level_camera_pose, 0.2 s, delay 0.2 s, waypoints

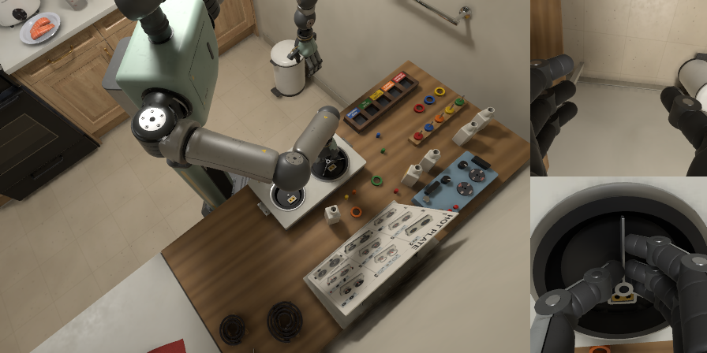R 87 1126 556, 5 100 3, 76 -6 65, 0, tips 0 -4 144, 23 13 146, 0 12 146, -23 22 147. L 36 1020 946, 0 100 0, -65 0 76, 73, tips 0 46 145, 23 -45 147, 0 -45 147, -23 -45 147. Base. Camera 1204, -12 91 40, 99 13 0
R522781389505600503576494565000t500500500i500500500m500500500r500500500 L509755487500600500435500576073t500500500i500500500m500500500r500500500 B500500500

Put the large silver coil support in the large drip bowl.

R522781389505600504575494565011t500491500i500503500m500504500r500508500 L509755487500600500435500576074t500500499
